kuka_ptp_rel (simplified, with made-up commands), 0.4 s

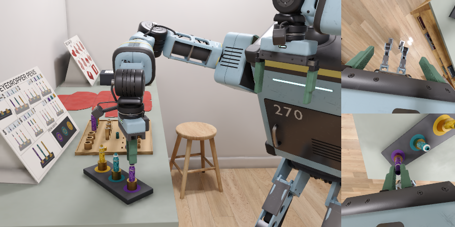R joints -41 138 60 92 106 -75 69, 555 -267 113, -1 0 -100, -42 -91 0, 12. L joints 148 21 -82 108 -58 98 -89, 363 41 326, 0 0 -100, 0 -100 0, 110. Torso joints 384. Base. Camera 1083 393 526, -68 -66 -32, -71 71 2

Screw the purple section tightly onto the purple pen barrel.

R: PTP_REL {A1 3.23, A2 1.28, A3 -4.38, A4 0.37, A5 2.34, A6 2.44, A7 46.21}
R: GRIP(9.2)
L: PTP_REL {A1 0.31, A2 -0.09, A3 0.19, A4 -0.24, A5 0.19, A6 0.24, A7 -0.01}
SET_torso({t1 -2.1})
